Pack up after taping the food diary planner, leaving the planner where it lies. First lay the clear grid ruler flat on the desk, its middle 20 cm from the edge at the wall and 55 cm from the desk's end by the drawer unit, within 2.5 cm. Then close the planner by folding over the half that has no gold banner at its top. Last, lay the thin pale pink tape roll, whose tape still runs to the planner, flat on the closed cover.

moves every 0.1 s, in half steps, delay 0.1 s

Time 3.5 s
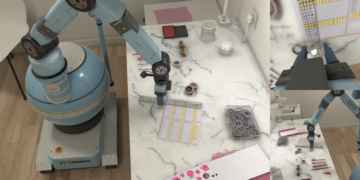C547 R512787497500600500478500402054e446639502

hold
hold
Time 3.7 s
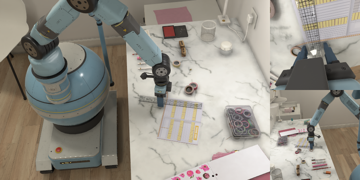C547 R512788497500600500478500402054e446639502

R499496502500500500478
hold
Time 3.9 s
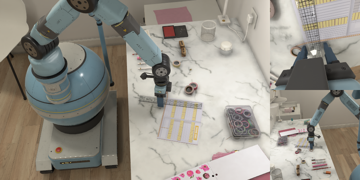C547 R512788497500600500478500402054e446639502

hold
R500498500
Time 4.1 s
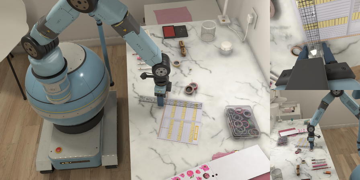C547 R512788497500600500478500402038e446639502

hold
hold
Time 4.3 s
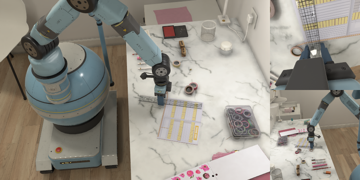C547 R512788497500600500478500402036e446639502

hold
R500498500500500500494
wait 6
R499498502
R499496502
hold
hold
R500494500
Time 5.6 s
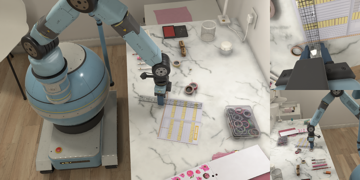C547 R511788497500600500478500402036e446639502

R500478500
R504458502
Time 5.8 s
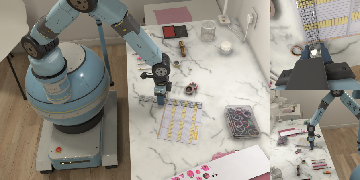C547 R512786497500600500478500402036e445638502

R522438510
R544428519
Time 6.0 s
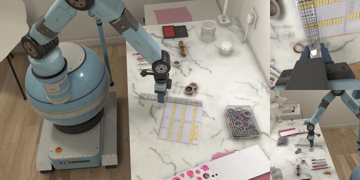C547 R513780498500600500478500402036e442636503

R572446531
R593474538
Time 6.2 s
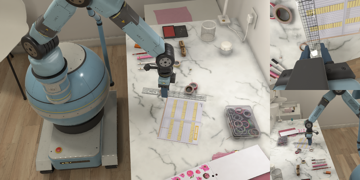C547 R520774501500600500478500402036e443635505

R604494541
R604496543
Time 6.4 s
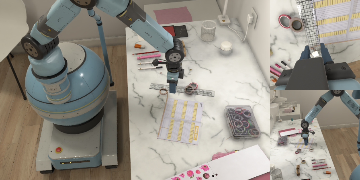C547 R531773505499600500478500402036e449640507

R604498543
R604498541
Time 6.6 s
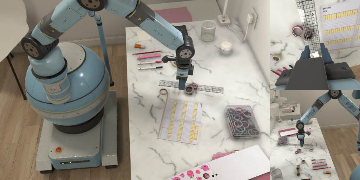C547 R542773510499600500478500402036e456645510

R606498542
R605498544
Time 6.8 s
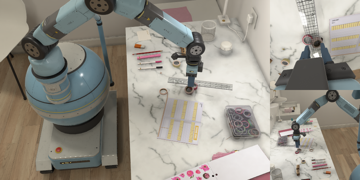C547 R554773514499600500478500402036e462652513

R604498543
R602502540
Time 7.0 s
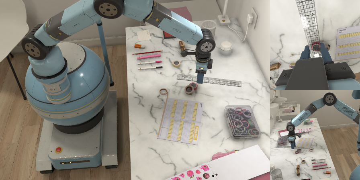C547 R565773519499600500478500402036e469659516

R599516539
R589534536
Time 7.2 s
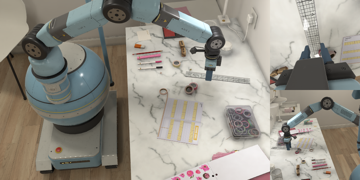C547 R575774523499600500478500402036e475668520

R559550525
R528558512
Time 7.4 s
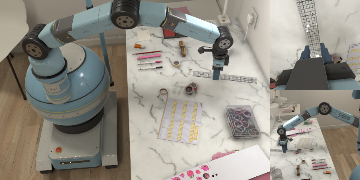C547 R583780526499600500478500402036e480678523

R507548503
R502530501
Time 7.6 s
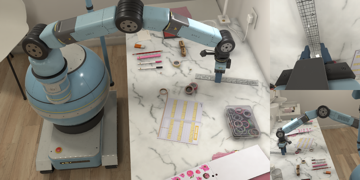C547 R584786526500600500478500402036e482682523

R500512500
R500506500500500500518
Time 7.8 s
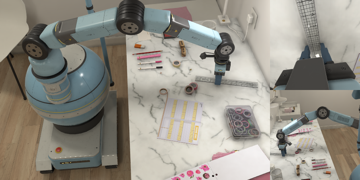C547 R584788526500600500478500402036e483683523

hold
hold
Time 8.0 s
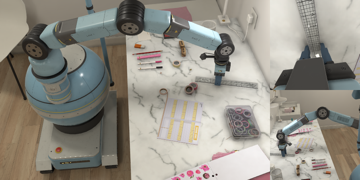C547 R584788526500600500478500402040e483683523

hold
hold
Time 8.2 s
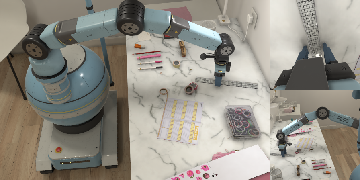C547 R584788526500600500478500402054e483683523

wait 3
R499478502
R496456500
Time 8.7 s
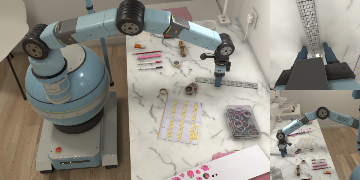C547 R584788526500600500478500402054e482682523

R477432497
R454426491
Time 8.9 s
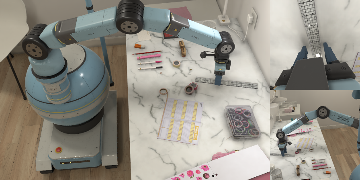C547 R583782526500600500478500402054e480677522

R424444484
R401474481
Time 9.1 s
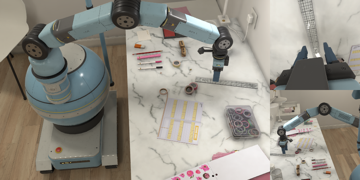C547 R577775525500600500478500402054e474666520

R389490480
R387496479
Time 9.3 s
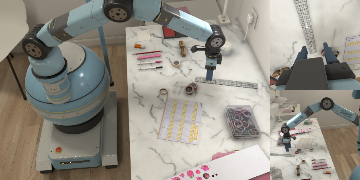C547 R566773523500600500478500402054e468657518

R387498479
R389498480
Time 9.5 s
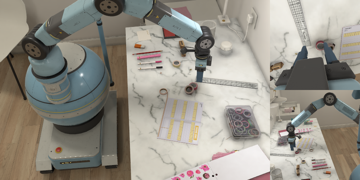C547 R554773520500600500478500402054e461649516

R387496479
R387500479
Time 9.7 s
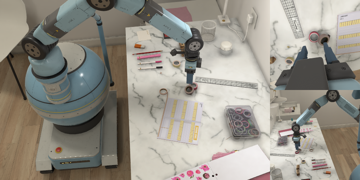C547 R542773518500600500478500402054e454642514

R391506481
R400512480
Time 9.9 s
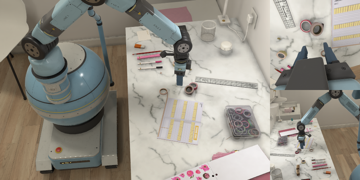C547 R530774516500600500478500402054e448636513

R421514485
R448512490
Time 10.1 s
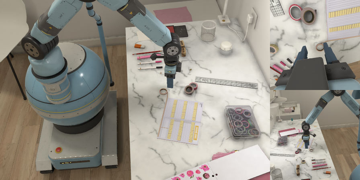C547 R519775514500600500478500402054e444633512

R476506496
R492500499
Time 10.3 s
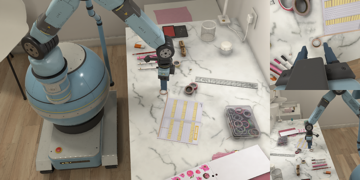C547 R515777513500600500478500402054e443632512

hold
R500498500
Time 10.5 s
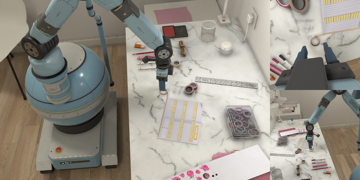C547 R515777513500600500478500402054e443632512

R500500500
R500512500
R500526500
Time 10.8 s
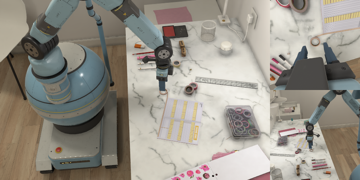C547 R515777513500600500478500402054e444633512

R500538500
R500542500
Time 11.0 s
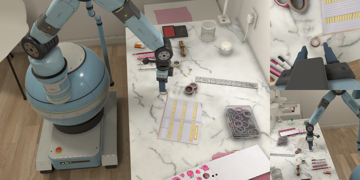C547 R515781513500600500478500402054e446635512

R502536501
R500520500
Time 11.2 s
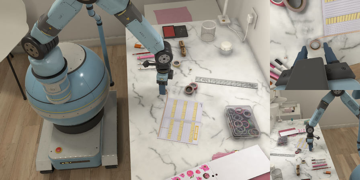C547 R515786513500600500478500402054e449638511

R499508502
hold
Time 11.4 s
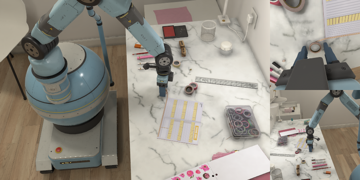C547 R515788513500600500478500402054e450639511

hold
R500498500500500500483
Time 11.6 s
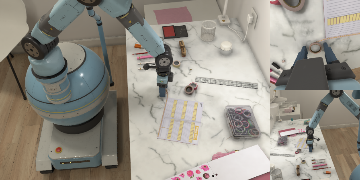C547 R515788513500600500478500402054e450639511

hold
hold
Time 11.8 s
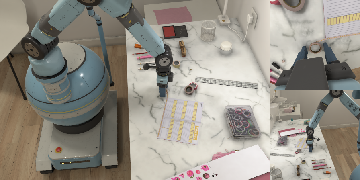C547 R515788513500600500478500402050e450639511

hold
hold
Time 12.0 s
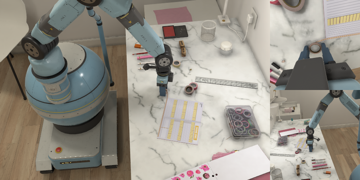C547 R515788513500600500478500402040e450639511

hold
R500496500500500500496
hold
